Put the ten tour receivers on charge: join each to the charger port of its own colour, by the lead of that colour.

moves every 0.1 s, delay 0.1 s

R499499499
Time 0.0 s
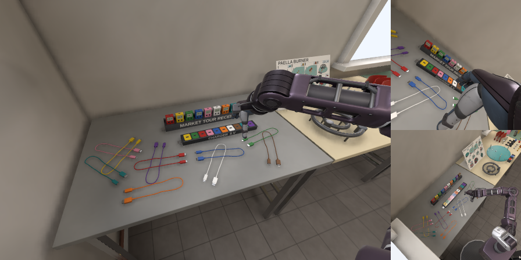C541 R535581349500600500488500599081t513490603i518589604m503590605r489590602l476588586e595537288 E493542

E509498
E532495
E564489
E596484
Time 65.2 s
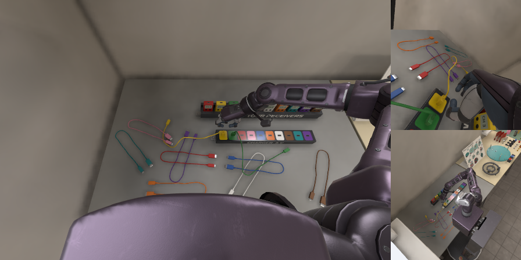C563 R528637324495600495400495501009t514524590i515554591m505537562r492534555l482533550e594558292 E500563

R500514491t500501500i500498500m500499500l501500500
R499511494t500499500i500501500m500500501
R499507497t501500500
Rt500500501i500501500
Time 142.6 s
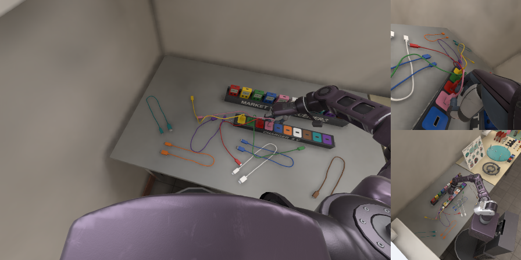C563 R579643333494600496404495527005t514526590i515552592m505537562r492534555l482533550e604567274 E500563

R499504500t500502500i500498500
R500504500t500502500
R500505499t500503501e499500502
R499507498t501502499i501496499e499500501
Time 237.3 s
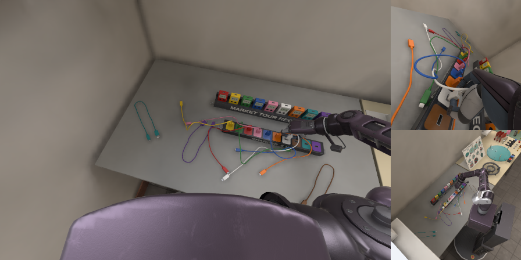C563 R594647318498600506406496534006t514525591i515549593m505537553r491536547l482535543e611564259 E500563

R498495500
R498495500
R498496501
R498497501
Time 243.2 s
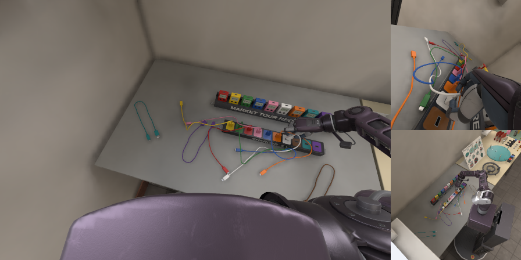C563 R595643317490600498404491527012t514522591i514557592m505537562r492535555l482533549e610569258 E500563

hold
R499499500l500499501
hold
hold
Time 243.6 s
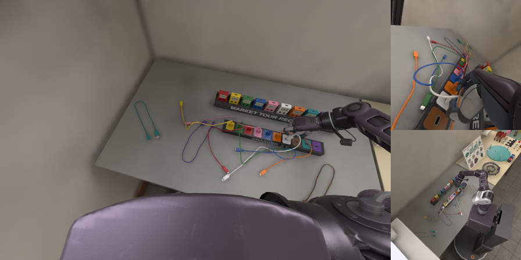C563 R595642317493600496404495528012t514522591i514557592m505537562r492534556l482533550e610568258 E500563

R500501500t501505500i501495500
R501502500
Rt500504500i501494500
Ri501494500
R499501500i500496500
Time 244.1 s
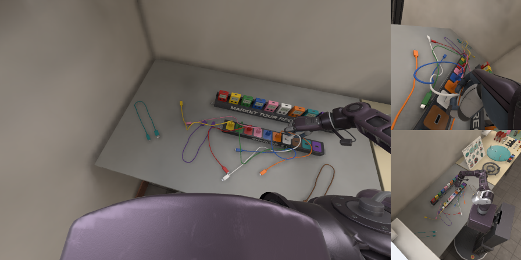C563 R595643317493600496404494528005t515527591i515552592m505537562r492534556l482532550e610568259 E500563

R499503500t500501499
R499504500t500498499
R498503500t501508495i502490494m500500499r500500499l501500499
R497504499t502517491i504482488m500500497r500500497l501500498
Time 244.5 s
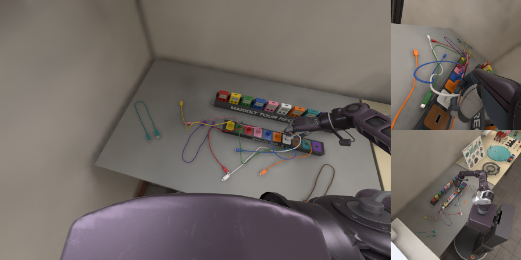C563 R595644317493600496404494528003t514527590i515549592m505537562r492534556l482532550e610569259 E500563

R497505499t503523486i505478482
R498507499t503522487m500500497l501500498
R498509499t503521488i505478483m500500497r500500498l501500498
Rt503520489r500500498
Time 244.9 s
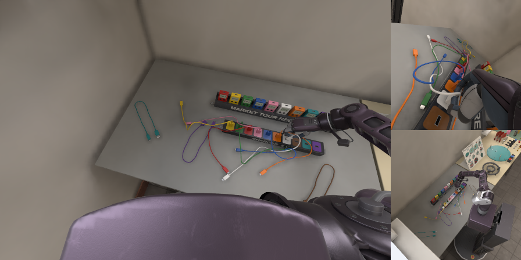C563 R595645317493600497404494528002t515528589i516549592m505537559r492534553l482533548e610570260 E500563

Rt503519490i505478484m500500497r500500498l500500498
Rt502518491i504479485r500500498l500500498
Rt502516492i504480486m500500498r500500498
Rt502515493i504481487m500500498r500500498l500501498
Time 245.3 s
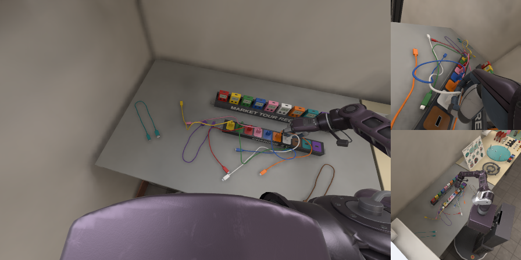C563 R595645318493600497404494528001t515529589i515549593m506537555r492533550l482533546e610570260 E500563

R500504499t501513494i503483489l500500499
R500502499t500506498i501492494m500500503r500500501l500500501
R500500499t500496501i500504498m500500505r500500503l500500504
R500499499t500493502i499508499m500500505r500500504l500500504
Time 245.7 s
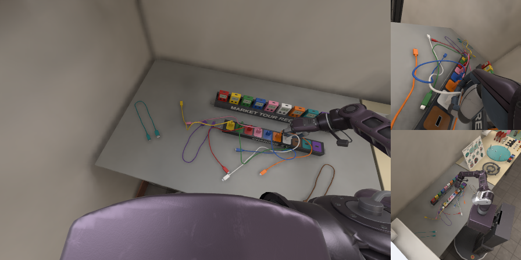C563 R595645317493600496404494527002t514529589i515549592m506537557r492533550l482533546e610570259 E500563

R499497499t500492502i499509499m500500504r500500502
R498496500t500492502i499506500m500500504r500500502
R499496500i500502500r500500502l500500502
R499495500t500499500
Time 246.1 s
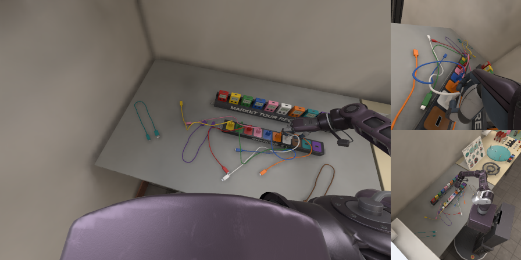C563 R594644317493600496404494528014t514521591i514558591m506537561r492533553l482533549e610569259 E500563

R499490500t500502500
R499482501r500501501
R499474498501500500500
R498468493502500499500
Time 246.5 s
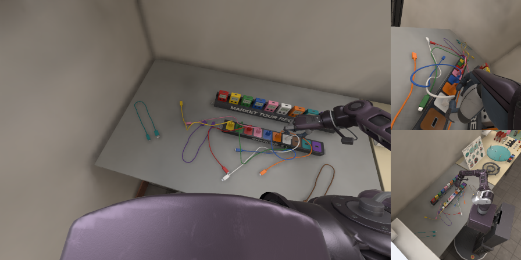C563 R594639317493600496404495528013t514521591i514558591m506537562r492534555l482533550e611567258 E500563

R495468484503500499500
R492471475504500499500
R492479476
R495489486
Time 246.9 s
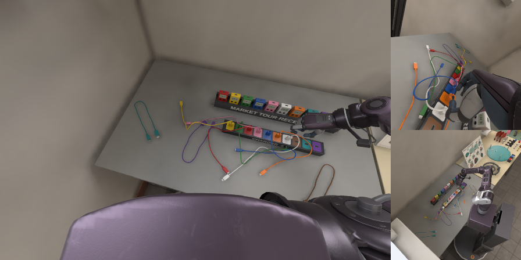C563 R593628310495600501404495527013t514522591i514558591m506537562r492534555l482533550e614556250 E500563

hold
hold
hold
hold
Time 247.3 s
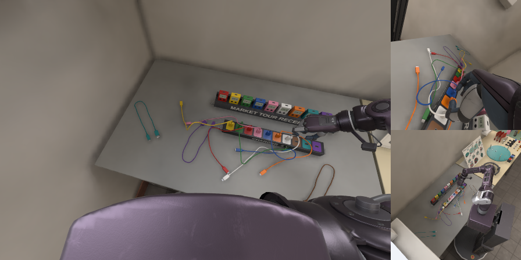C563 R592626308495600501404495527013t514522591i514558591m506537562r492534555l482533550e615552247 E500563

hold
B500497500
R499500500 B499490500
B498478500
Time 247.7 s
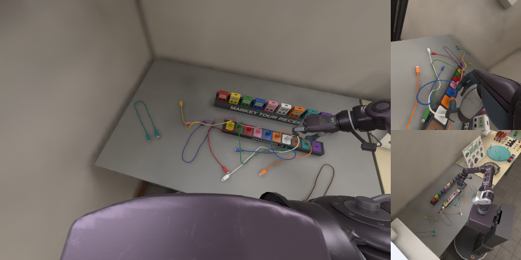C563 R593626309495600501404495527013t514522591i514558591m506537562r492534555l482533550e615552247 E500563

B498467500
B498459500
B497454501
B497450501
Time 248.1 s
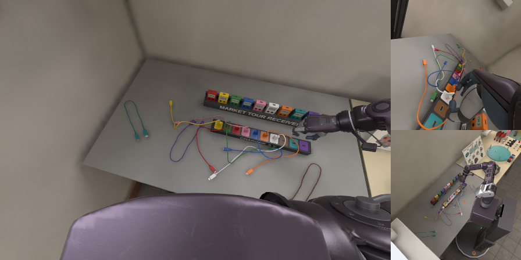C563 R593626308495600501404494527013t514522591i514558591m506537562r492534555l482533550e612552247 E500563

B497450500
B497453500
B497459500
B498467501
